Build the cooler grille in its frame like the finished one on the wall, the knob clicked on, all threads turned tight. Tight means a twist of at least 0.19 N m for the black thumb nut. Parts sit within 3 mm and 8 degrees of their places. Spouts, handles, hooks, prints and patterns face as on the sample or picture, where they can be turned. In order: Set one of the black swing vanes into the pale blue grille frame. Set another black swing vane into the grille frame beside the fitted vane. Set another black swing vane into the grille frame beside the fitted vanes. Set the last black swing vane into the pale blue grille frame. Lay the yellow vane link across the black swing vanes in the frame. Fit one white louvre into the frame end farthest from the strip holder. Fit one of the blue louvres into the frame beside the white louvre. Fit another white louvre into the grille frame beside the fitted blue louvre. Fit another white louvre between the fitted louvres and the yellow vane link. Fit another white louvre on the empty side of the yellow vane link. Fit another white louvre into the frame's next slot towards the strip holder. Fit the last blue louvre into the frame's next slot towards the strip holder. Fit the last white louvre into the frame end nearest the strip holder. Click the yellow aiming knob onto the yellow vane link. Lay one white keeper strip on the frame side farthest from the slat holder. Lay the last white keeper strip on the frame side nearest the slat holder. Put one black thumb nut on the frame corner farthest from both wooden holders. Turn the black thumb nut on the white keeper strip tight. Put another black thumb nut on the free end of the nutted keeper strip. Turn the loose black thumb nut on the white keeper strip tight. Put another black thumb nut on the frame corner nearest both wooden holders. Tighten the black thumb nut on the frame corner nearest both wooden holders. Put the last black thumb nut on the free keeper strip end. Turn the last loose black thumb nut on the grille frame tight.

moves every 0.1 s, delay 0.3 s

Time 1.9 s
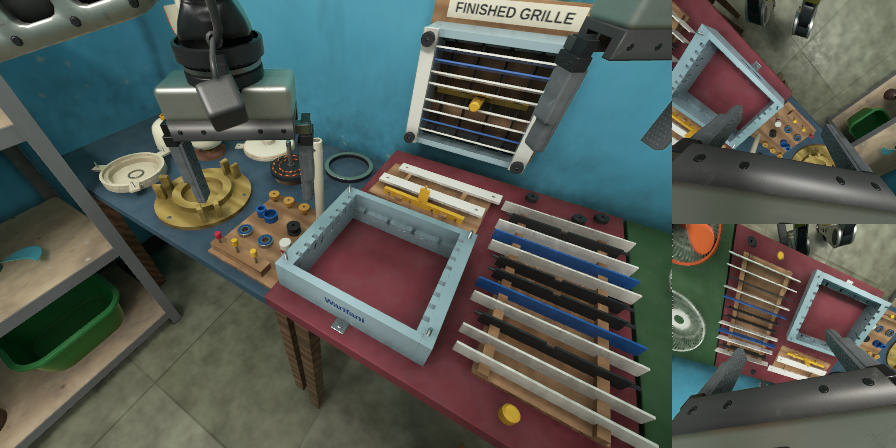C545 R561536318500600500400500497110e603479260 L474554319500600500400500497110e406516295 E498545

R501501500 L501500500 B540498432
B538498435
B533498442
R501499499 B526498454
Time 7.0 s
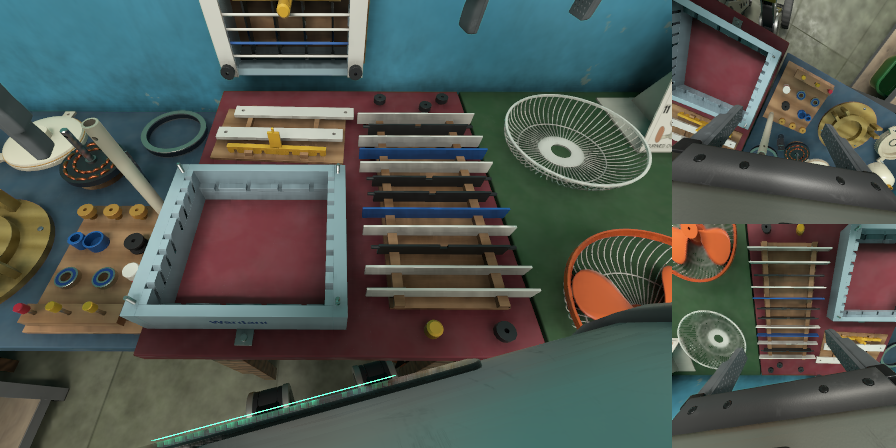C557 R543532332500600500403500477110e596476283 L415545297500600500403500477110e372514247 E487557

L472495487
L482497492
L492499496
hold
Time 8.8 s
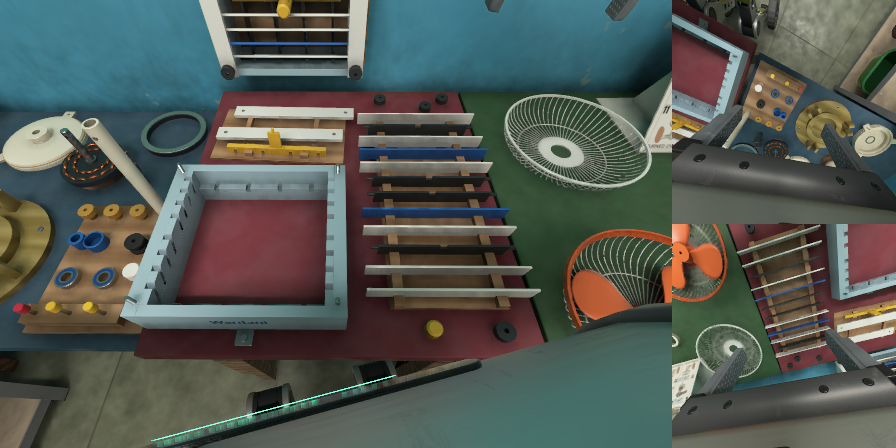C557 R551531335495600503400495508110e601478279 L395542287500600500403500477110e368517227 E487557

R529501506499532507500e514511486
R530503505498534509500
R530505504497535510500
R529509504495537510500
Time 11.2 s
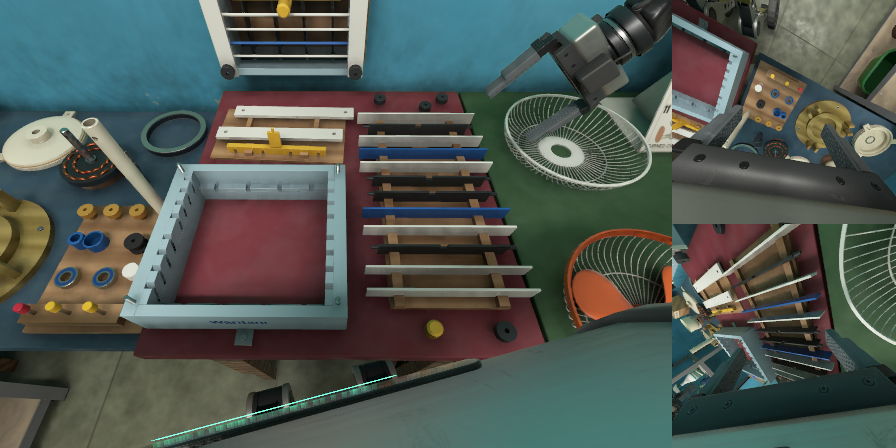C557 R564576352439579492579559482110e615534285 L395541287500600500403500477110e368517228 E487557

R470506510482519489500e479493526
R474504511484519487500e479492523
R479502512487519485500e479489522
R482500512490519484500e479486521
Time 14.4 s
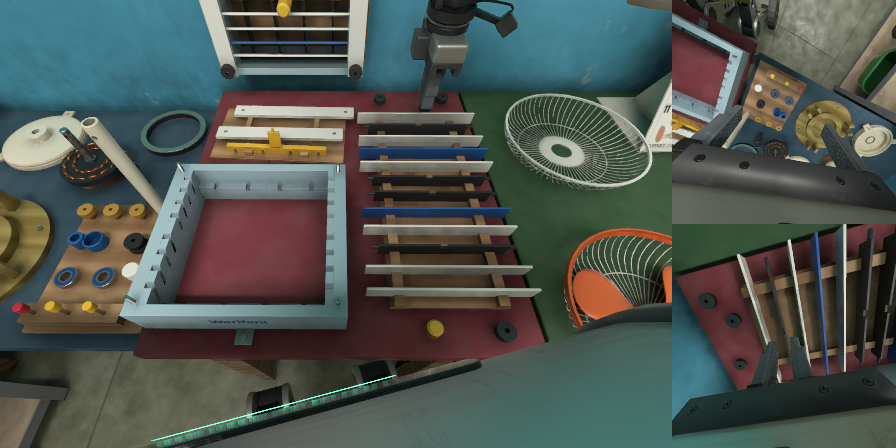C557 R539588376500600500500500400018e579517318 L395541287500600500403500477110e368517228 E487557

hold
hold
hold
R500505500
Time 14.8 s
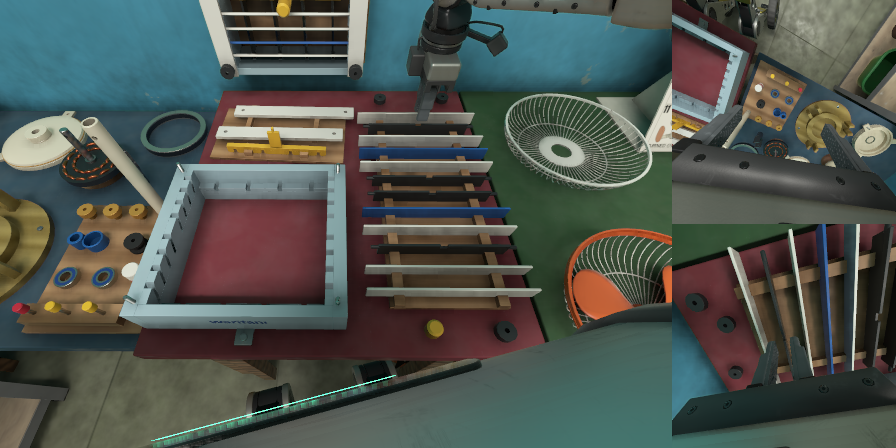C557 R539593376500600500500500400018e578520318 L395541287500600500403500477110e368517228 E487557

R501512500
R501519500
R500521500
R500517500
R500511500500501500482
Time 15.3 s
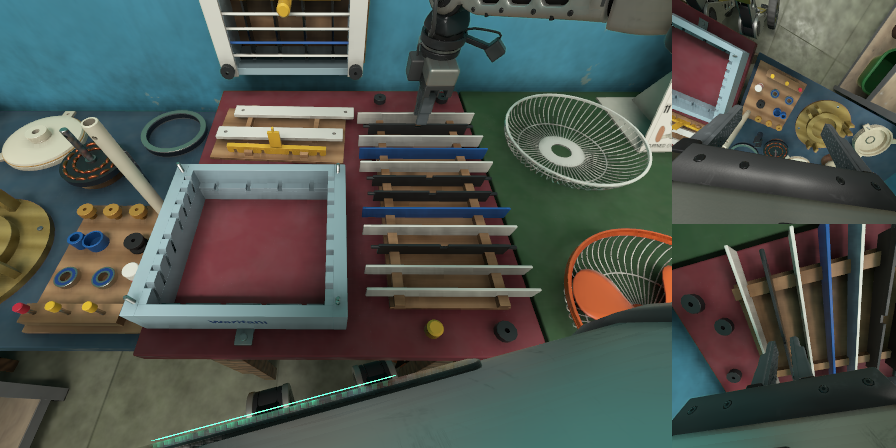C557 R539596377500600500500500400018e578522319 L395541287500600500403500477110e368517228 E487557

R500505500
hold
hold
hold
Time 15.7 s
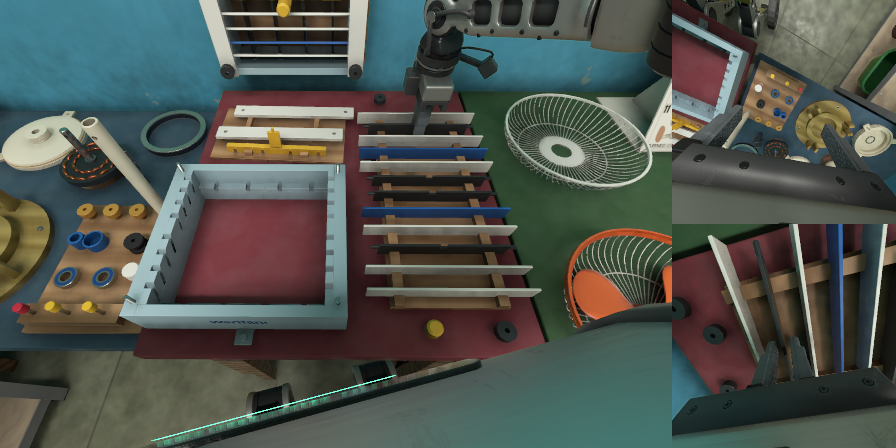C557 R539603376500600500499500400005e577525319 L395541287500600500403500477110e368517228 E487557

hold
R500493500
R500484500
R498469499500499500500
R494459496500497500500
R484457489500492500500
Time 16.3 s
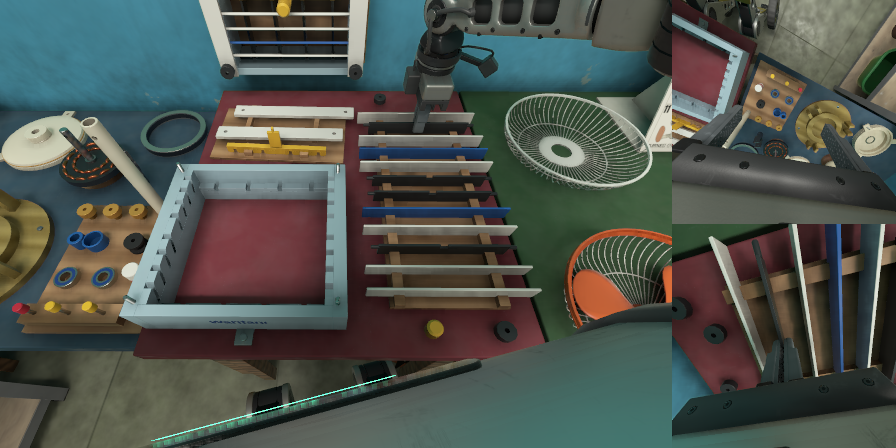C557 R539601377500600500499500400003e577525319 L395541287500600500403500477110e368517228 E487557

R474463482499488500500
R466476476499484500500
R461488472500481500500
R460496471500480500500
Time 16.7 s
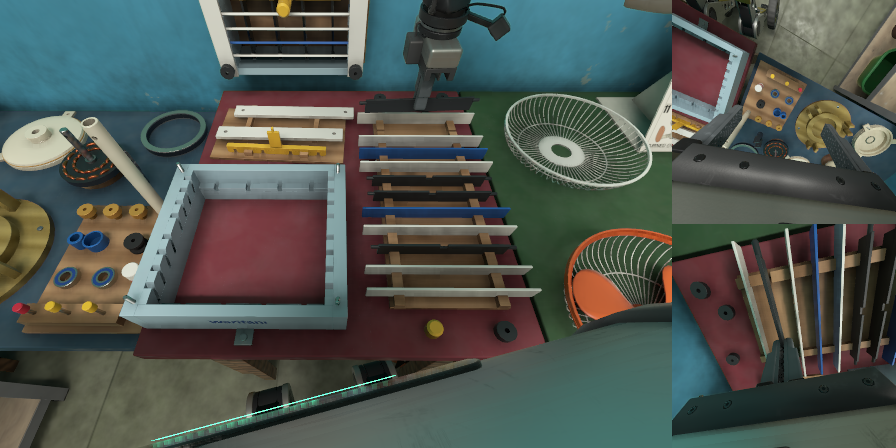C557 R535585373500600500507500400003e579518318 L395541287500600500403500477110e368517228 E487557

R459499471500481500500
R459500471500481500500e483496505
R459500472500481501500e479496506
R460500472499481501500e476496506
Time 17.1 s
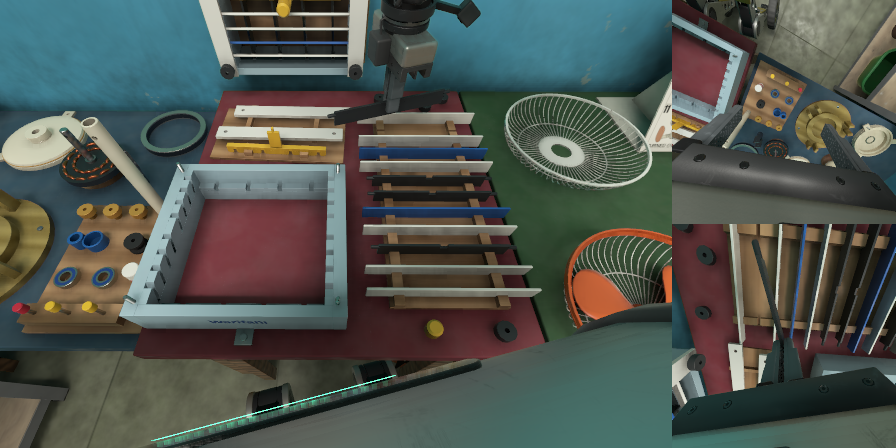C557 R518580362500600500534500406003e576513319 L395541287500600500403500477110e368517228 E487557

R460500471499481500500
R459499471500481500500
R459500471500481500500
R460500472500481500500
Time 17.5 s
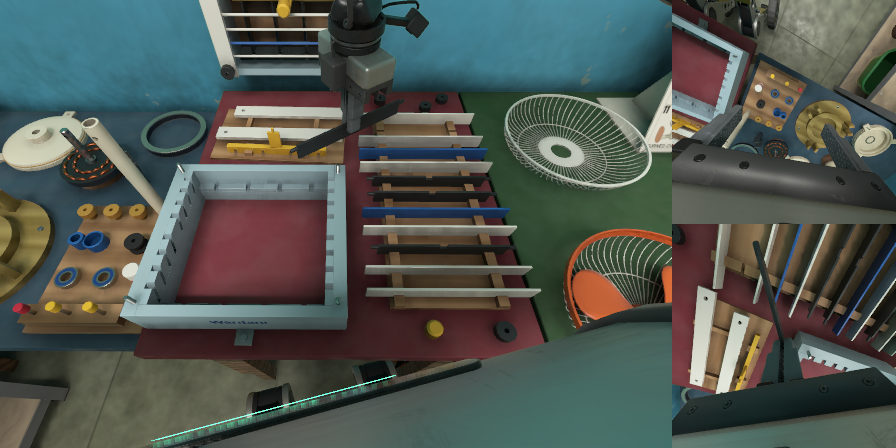C557 R501580350500600500559500419003e568512321 L395541287500600500403500477110e368517228 E487557

R460500472500481501500
R460500471500481501500
R460500471500481500500
R460499472500481500500
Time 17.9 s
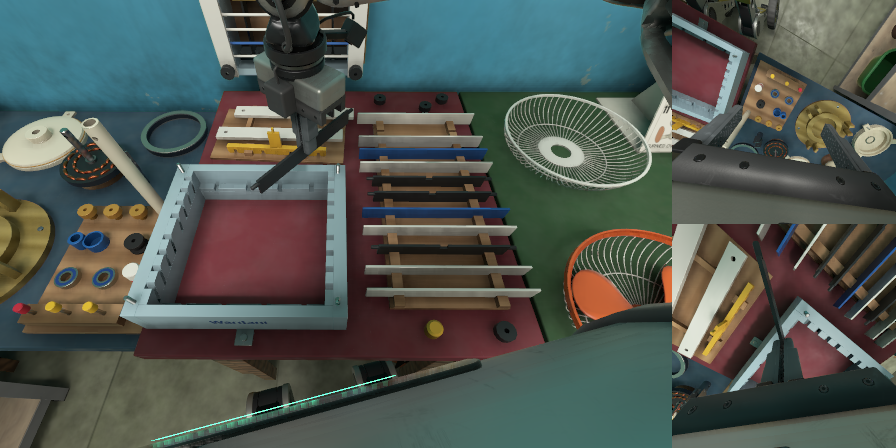C557 R484580338500600500579500439003e555512323 L395541287500600500403500477110e368517227 E487557

R459499472500481500500
R459500471500481501500
R460501471500480501500
R461503472500481500500
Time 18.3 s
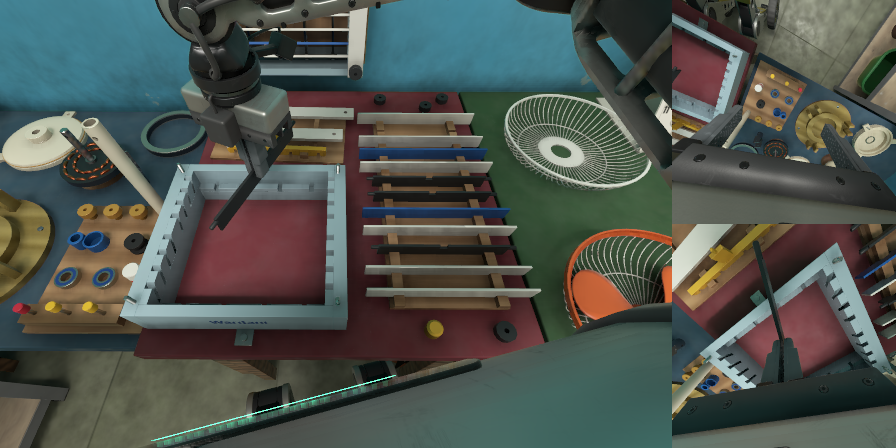C557 R467580325500600500593500463003e540512322 L395541287500600500403500477110e368517228 E487557

R464507474500483500500
R474515482500488501500
R487521491500494501500
R496521497500498500500
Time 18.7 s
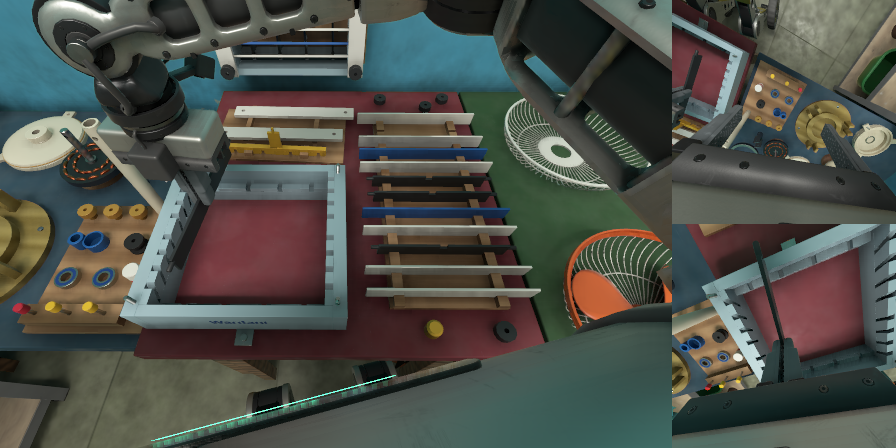C557 R450581313500600500600500491003e523514318 L395541287500600500403500477110e368517228 E487557

R499517499
R500511501
R500507501
hold
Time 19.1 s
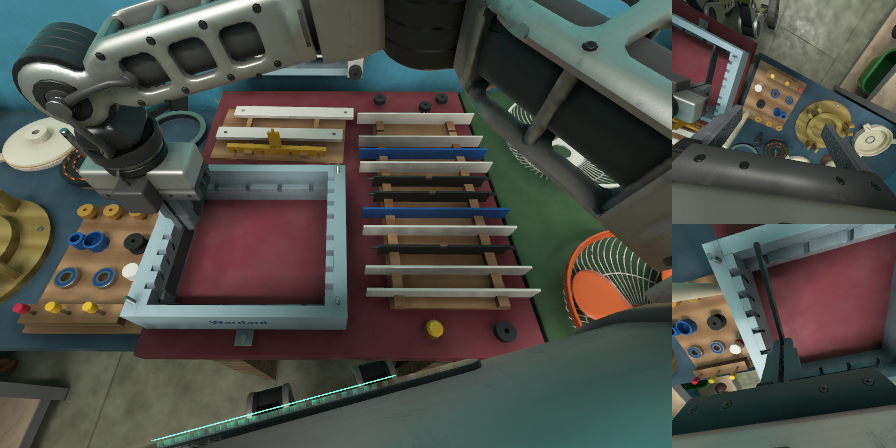C557 R444589309500600500600500499003e515519315 L395541287500600500403500477110e368517227 E487557

hold
hold
R500504501
R501510501501500500500
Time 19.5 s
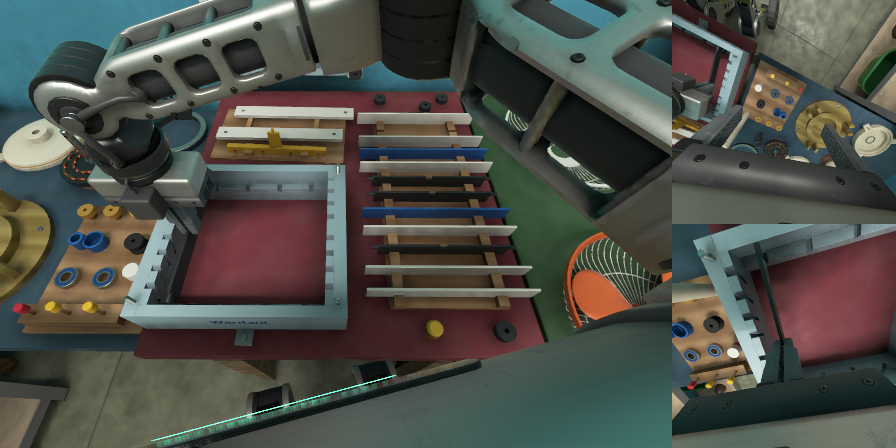C557 R444591310500600500600500499003e515521314 L395541287500600500403500477110e368517228 E487557

R501515501
R500516500
R499516500
R500514500
R500511500
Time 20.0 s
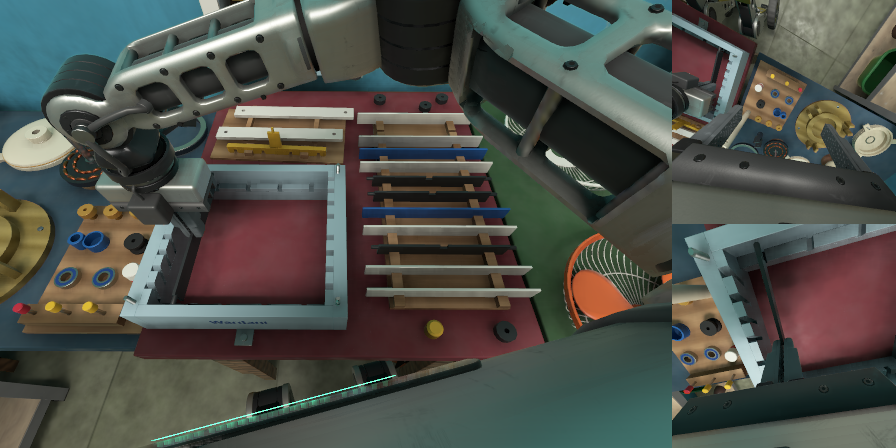C557 R445595310500600501600500499003e515523314 L395541287500600500403500477110e368517227 E487557

R500508500
R500504500
hold
R500501500
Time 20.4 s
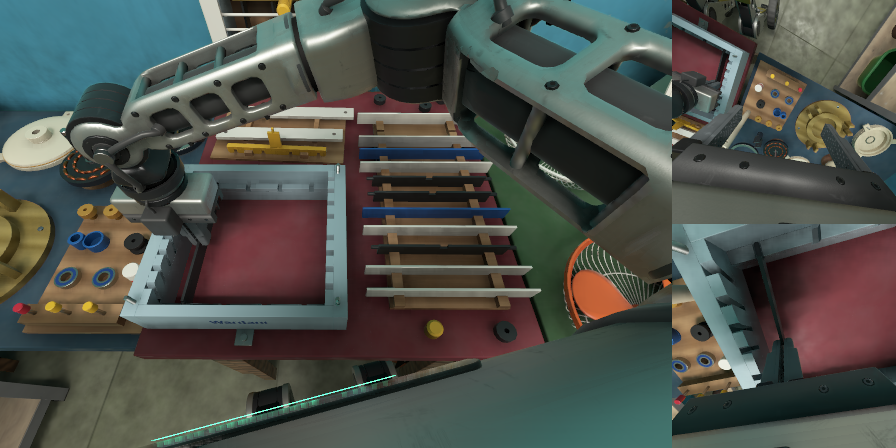C557 R445601310500600501600500499003e514526314 L395541287500600500403500477110e368517227 E487557

hold
R500501500500500500510
hold
hold
hold
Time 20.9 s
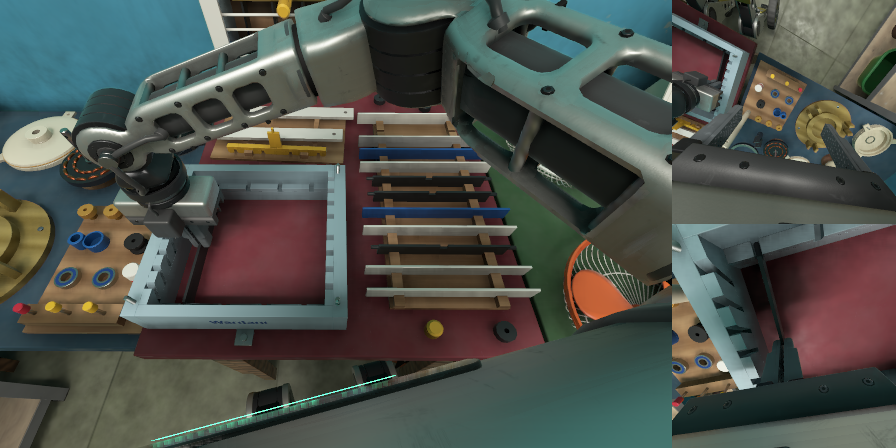C557 R445602310500600500600500499003e514527314 L395541287500600500403500477110e368517227 E487557

R500498500
R500492500
R500484500
R500471500
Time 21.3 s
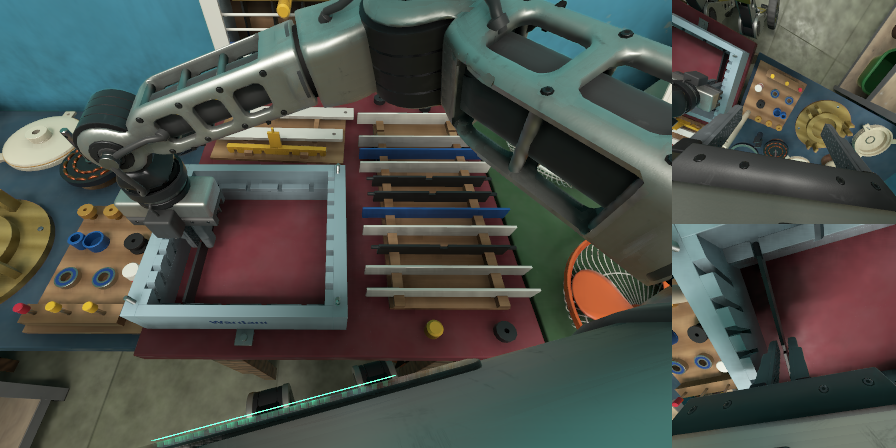C557 R445602310500600500600500499013e514527314 L395541287500600500403500477110e368517227 E487557

R503462500500498500500
R515462500500493500500
R528471499500487500505
R536484499500483500500
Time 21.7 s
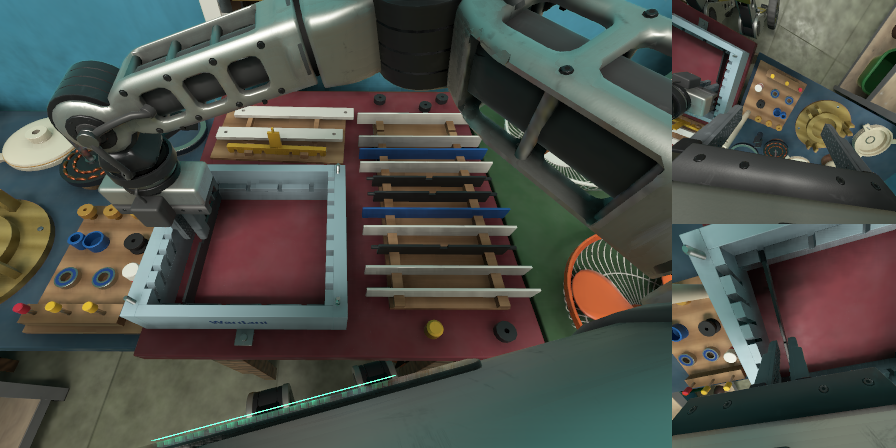C557 R445593310500600500600500499013e515523314 L395541287500600500403500477110e368517227 E487557

R539494499500481500500
R540499499500481500500
R540500499500481499500
R540501499500481499500
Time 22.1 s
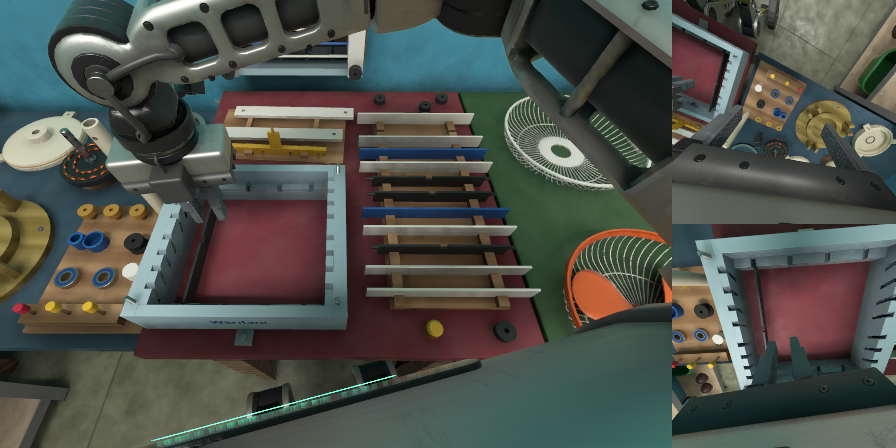C557 R457583309499600501598501519018e525515319 L395541287500600500403500477110e368517227 E487557

R539501499500481499500e537496504
R539500498500481500500e538496502
R539500498499481500500e539497500
R540500499499482499500
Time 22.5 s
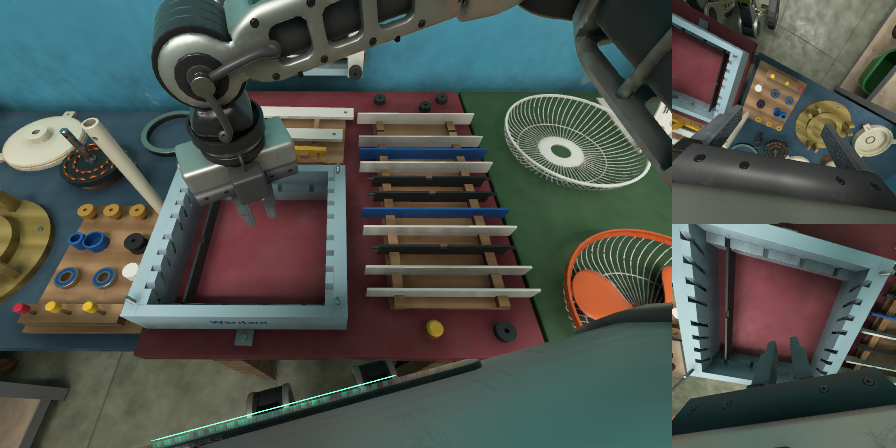C557 R474583309499600501589500546018e541514322 L395541287500600500403500477110e368517227 E487557

R539501499500482499500
R539500499500481499500
R540500499500481499500
R540500499500481500500
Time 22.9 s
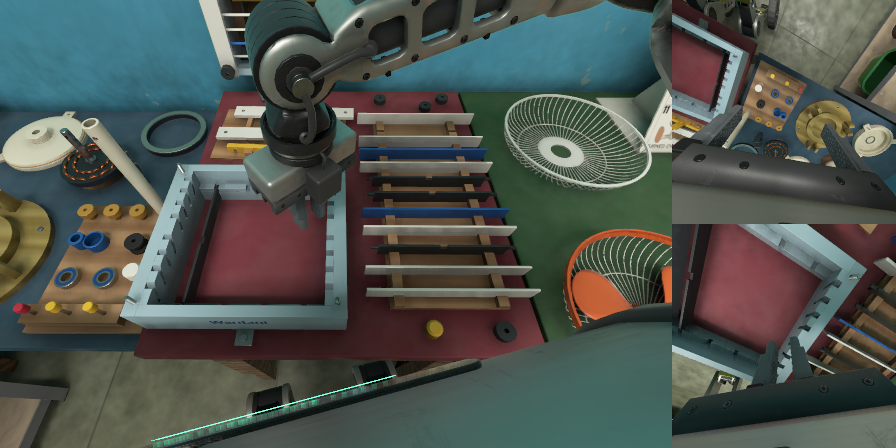C557 R490583308499600500573500568018e558513322 L395542287500600500403500477110e368517227 E487557

R539501498500481500500
R539500498500481499500
R539500499500481499500
R539501499500481500500e541501475
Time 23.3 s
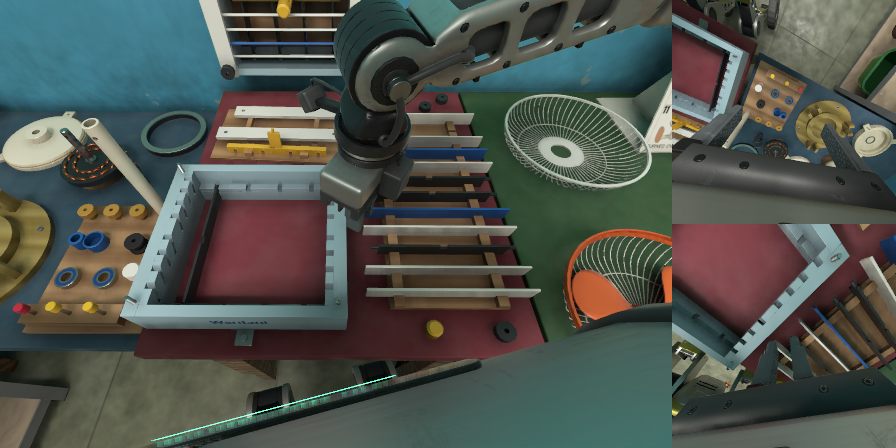C557 R507583308499600500551500586018e575513319 L395542287500600500403500477110e368517227 E487557

R540502499500481500500
R539505498500481499500
R537509499500482499500
R528517499500486500500
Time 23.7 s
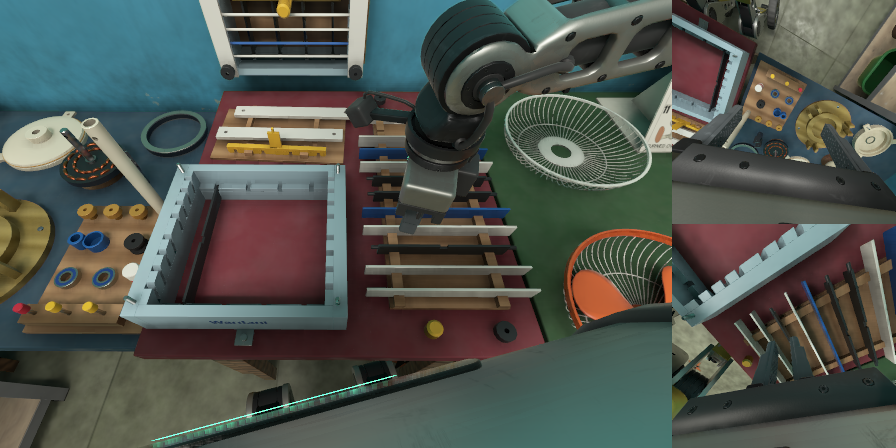C557 R524583307499600500525500597018e593514310 L395541287500600500403500477110e368517227 E487557

R518522499500491500500
R509520500
R503514501
R500508500
